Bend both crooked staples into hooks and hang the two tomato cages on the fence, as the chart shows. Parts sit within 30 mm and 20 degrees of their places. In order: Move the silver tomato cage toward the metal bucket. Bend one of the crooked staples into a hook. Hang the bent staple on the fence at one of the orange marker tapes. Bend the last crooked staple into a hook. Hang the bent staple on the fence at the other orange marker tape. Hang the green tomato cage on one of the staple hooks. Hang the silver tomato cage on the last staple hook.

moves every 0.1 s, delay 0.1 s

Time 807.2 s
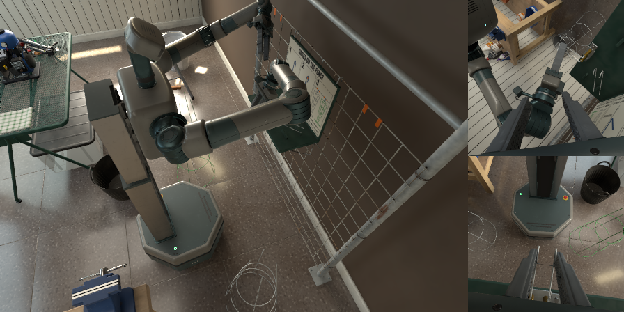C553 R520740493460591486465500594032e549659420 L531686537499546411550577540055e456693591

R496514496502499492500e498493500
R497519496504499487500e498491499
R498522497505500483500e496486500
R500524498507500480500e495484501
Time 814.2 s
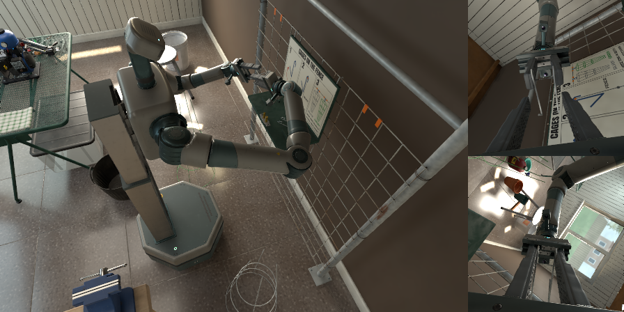C553 R521711527445534576451413504032e554700391 L532705531565461435548587496055e408760574

L502497496e505499500
Le503500500
hold
hold
L499499499501500500460
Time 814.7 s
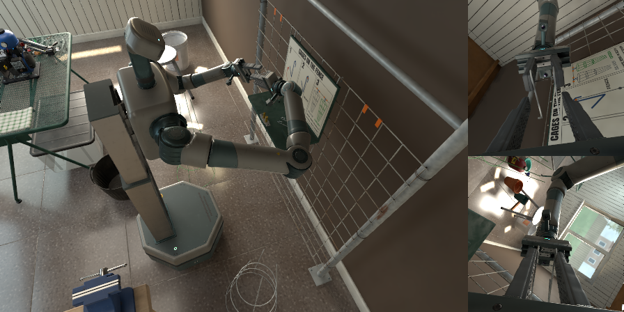C553 R521711527445534576451413504032e554700391 L533704529565461435548587496055e409760574

L499499499501500500460
L499499499500500500460
L498498498500500500468
R500500499500500500523
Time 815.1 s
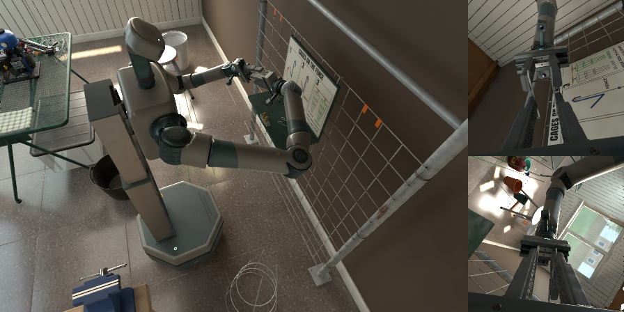C553 R521710527445534576451413504032e554700391 L534704529566461435548588497032e409759574

hold
R500500499
hold
hold
hold
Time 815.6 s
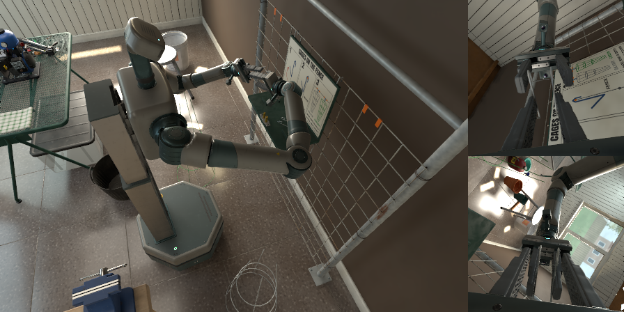C553 R522711527445534576451413504055e554700391 L533704529566461435548588497032e409759574

hold
hold
L500499500
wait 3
L499499499
hold
hold
R504496492
R510492483e500496487
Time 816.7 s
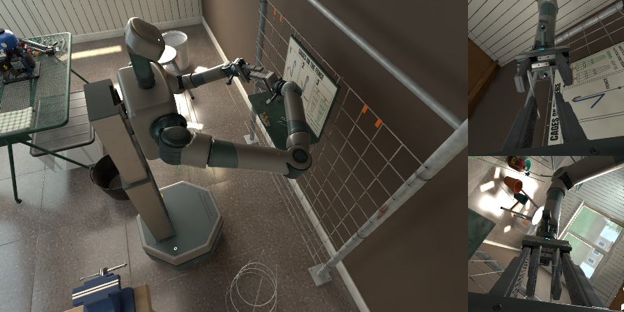C553 R522711527445534576451413504055e554700391 L534704529566461435548588497032e409759574

R518488472500500498500 L499499500501499499500
R523487466500499495500 L499498501503498498500
R525494467498497487500 L500496505509493494500
R525504472497495478500 L501493511515487491500
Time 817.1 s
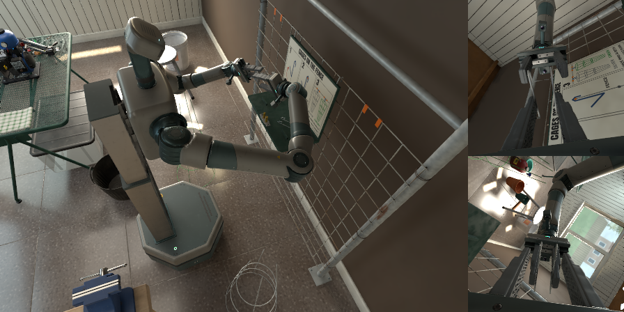C553 R527708520446535576450414504055e554698385 L533704530566462435549587498032e409759574

R523512478496492469500e503470496 L502491517522482487500
R522517481495489465500 L502490521526480485500
R523518482493487463500 L502489522529479485500
R523519482492486464500 L502489522530479485500
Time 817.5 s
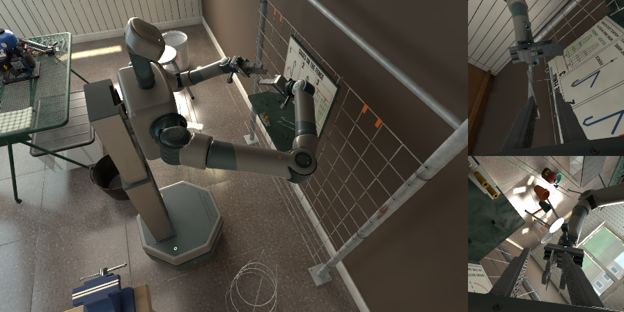C553 R535711511453553571425433501055e554690381 L534702535572467440557578526032e407757577

R524518481491484464500 L502489522531479486500
R524518480490482465500 L502490522532480486500
R524517480489481467500e501473515 L502489522533482487500
R524517481487480468500e500473517 L502489522533483488500e490467525
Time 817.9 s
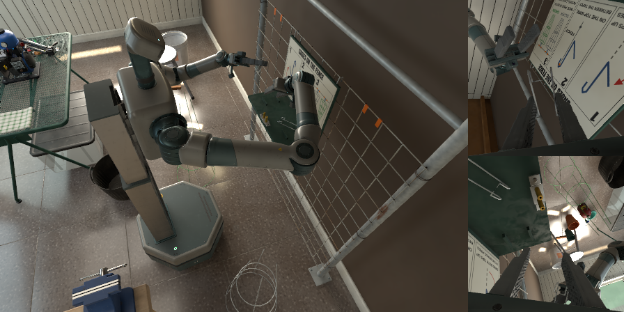C553 R544718506469575558405470489055e555681383 L535698542582475448557551565032e403750584

R524517480485478470500e500474519 L502489522534483489500
R524516480484477471500 L501490522535484490500
R524515479483476473500 L501490522536485491500
R524515479482476474500 L501489522536486491500
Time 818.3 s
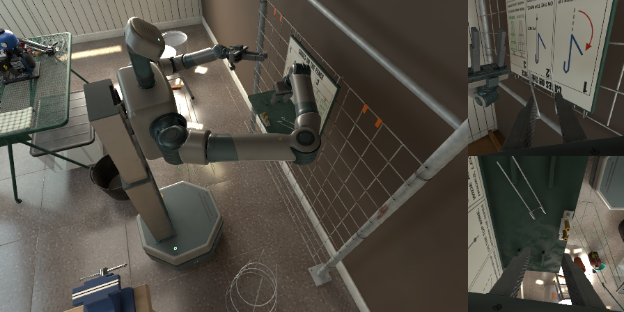C553 R552724499487591539406501466055e555672388 L536695550589484457546512588032e398738593

R525515478480475476500 L502489522537486492500
R524514479479475477500 L502490522537487493500
R523517481479477481500 L502490523537488494500
R521521484482481485500e498493523 L501489523538489495500
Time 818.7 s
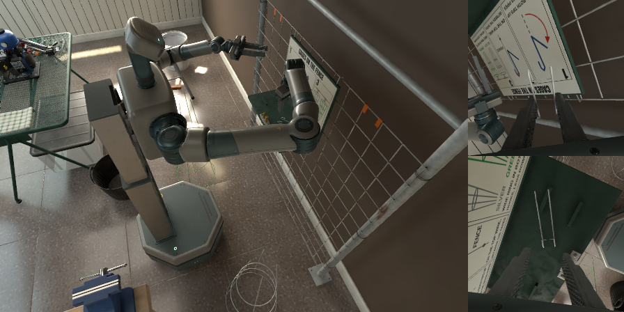C553 R560729494504598521420516442055e554666396 L537692557593491465532474591032e396728598

R517529489487487490500 L501489522538489496500
R513534493 L501489522539490497500
R508531497 L501489521539491499500
R505522498 L501490522539492500500
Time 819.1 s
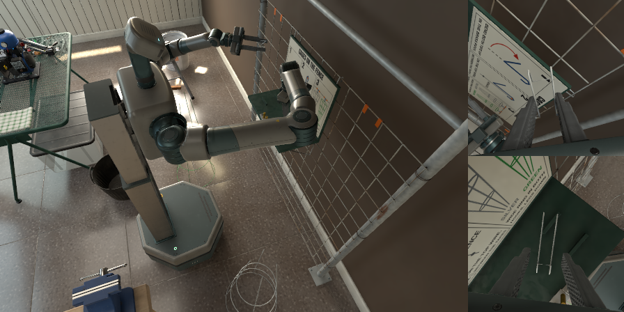C553 R567738489519598503438515423055e554666402 L537689567597501477518431570032e396721601

R501511499500500499500 L500489522539493501500
L500490523539494501500
L500489523539495502500
L500490522539496504500
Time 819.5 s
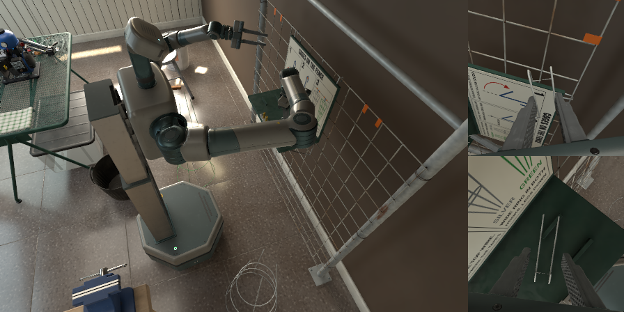C553 R569744489520598503438515423055e554670402 L538686575599511488514407533032e395711605

R500499498 L500489522540497505500
L500489522540498506500
L500489522539498507500
L500489522539499508500
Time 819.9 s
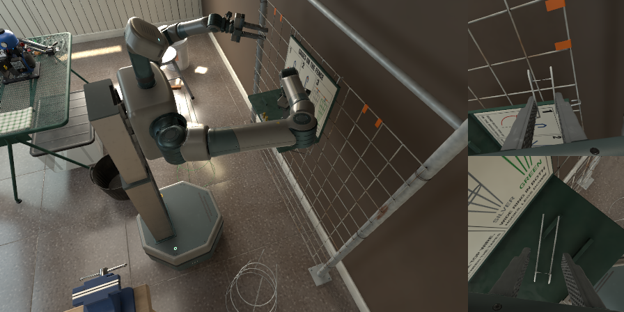C553 R569744489520598503438515423055e554670402 L538682583598520499519403488032e396701607

L500490522539500509500
L500489522539501510500
L499489522538502511500
L499489522538502512500
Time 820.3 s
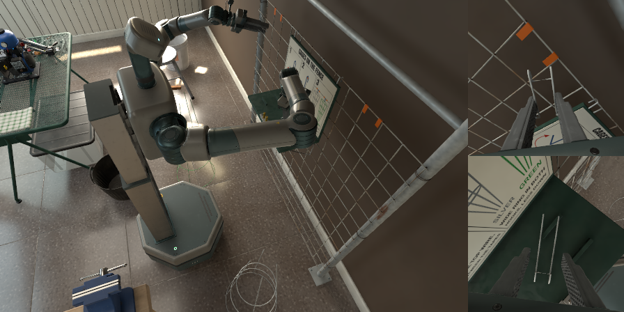C553 R569744489520598503438515423055e554670402 L538679591595528510529421446032e399694608

L499489522537503513500
L499489522537504514500
L499489522536505515500
L500489521535505515500
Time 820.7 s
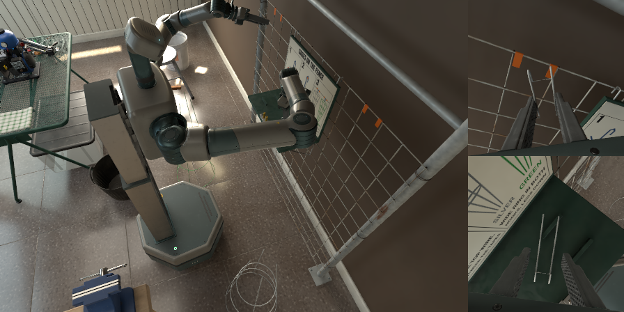C553 R569744489520598503438515423055e554670402 L538676599591536521536457418032e403688608

L508491520529504513500
L517493519522503510500
L523496515513502506500
L523498510
